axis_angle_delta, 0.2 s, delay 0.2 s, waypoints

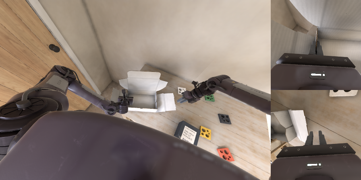R 496 -208 857, -10 34 -93, 25 -90 -36, 19. L 419 204 814, 70 19 -68, 27 -96 0, 2. Base. Camera 115 22 1503, 48 17 -86, 34 -94 0

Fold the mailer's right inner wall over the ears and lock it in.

right position: -0.5 3.2 -4.0; rotation: 0.96 0.27 0.00 13.6; gripper: 0.0
left position: 0.2 0.1 -1.0; rotation: -0.13 0.11 -0.99 1.1; gripper: 0.0
base: 0.0 0.0 0.0
